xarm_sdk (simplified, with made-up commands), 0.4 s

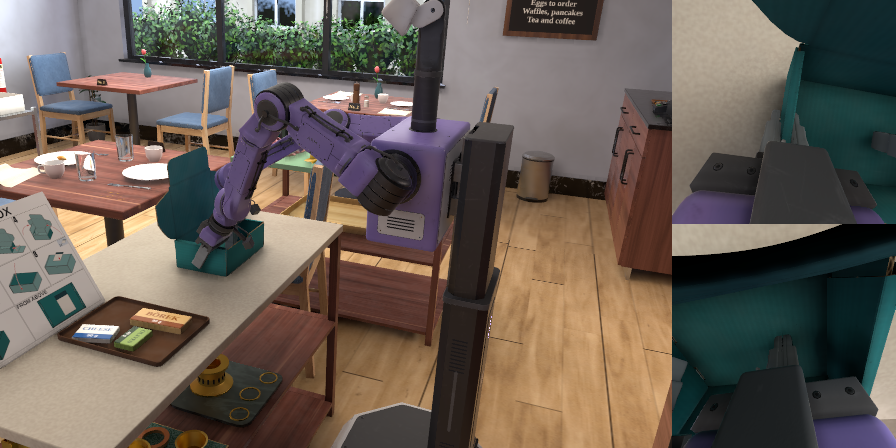R 602 -11 15, 1 5 -100, 4 -100 -5, 0. L 601 151 33, 50 3 -86, 3 -100 -2, 13. Base. Camera -260 1392 722, 33 -87 -36, -93 -36 3
right.set_servo_cartesian([602.0, -10.8, 15.3, -177.2, -0.5, 2.1])
right.set_gripper_position(3)
left.set_servo_cartesian([600.7, 151.1, 32.5, -178.8, -30.2, 1.2])
left.set_gripper_position(118)
base.move(0.0, 0.0, 0.0)

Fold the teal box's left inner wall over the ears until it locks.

right.set_servo_cartesian([602.8, -10.2, 13.1, -177.1, -0.6, 2.1])
right.set_gripper_position(45)
left.set_servo_cartesian([602.7, 151.0, 34.9, -177.9, -30.5, 0.8])
left.set_gripper_position(99)
base.move(0.1, 0.0, 0.0)
